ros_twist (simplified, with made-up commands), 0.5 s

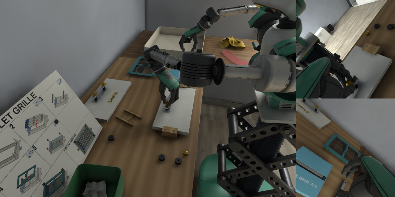R 411 -343 155, 0 -1 -100, 100 0 0, 34, tips 14 23 124, 24 71 126, 7 72 126, -10 40 66, -21 39 60. L 443 85 76, -1 -1 -100, 92 -38 0, 5, tips 24 -34 123, 25 -58 126, 6 -51 124, -10 -43 56, -22 -41 51. Camera 334 863 638, 21 -79 -57, -97 -25 0

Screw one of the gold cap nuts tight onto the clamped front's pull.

right_twist: {linear: {x: 0.000, y: 0.001, z: 0.000}, angular: {x: 0.00, y: 0.00, z: 0.00}}
right_gripper: {position: 0.034}
right_thumb: {thumb_x: 0.000, thumb_y: 0.000, thumb_z: 0.000}
right_index: {index_x: 0.000, index_y: 0.000, index_z: 0.000}
right_middle: {middle_x: 0.000, middle_y: 0.000, middle_z: 0.000}
right_ring: {ring_x: 0.000, ring_y: 0.000, ring_z: 0.000}
right_little: {little_x: 0.000, little_y: 0.000, little_z: 0.000}
left_twist: {linear: {x: 0.000, y: 0.002, z: -0.001}, angular: {x: 0.01, y: 0.01, z: -0.91}}
left_gripper: {position: 0.000}
left_thumb: {thumb_x: -0.006, thumb_y: 0.000, thumb_z: -0.001}
left_index: {index_x: 0.000, index_y: 0.000, index_z: 0.000}
left_middle: {middle_x: 0.000, middle_y: -0.002, middle_z: 0.000}
left_ring: {ring_x: 0.000, ring_y: 0.000, ring_z: 0.000}
left_little: {little_x: 0.000, little_y: 0.000, little_z: 0.000}
